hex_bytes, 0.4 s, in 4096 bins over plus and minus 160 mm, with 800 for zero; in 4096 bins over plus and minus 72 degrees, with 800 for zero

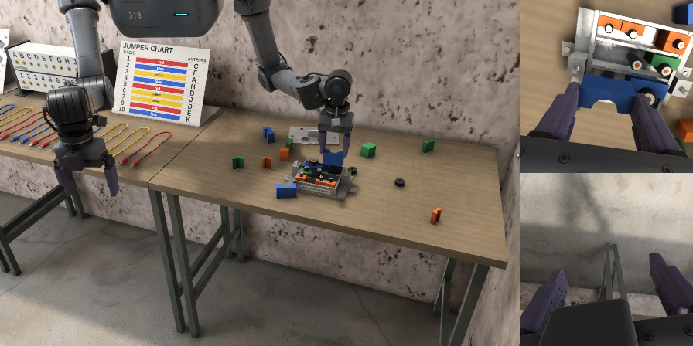R -400 563 814, 0 100 0, -100 0 6, 94. L 205 656 1122, 1 100 0, -94 1 35, 58. Base. Camera 775, -1 55 84, 100 3 0

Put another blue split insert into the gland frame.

8008008008008008000008028338048027FD8197BC800800800
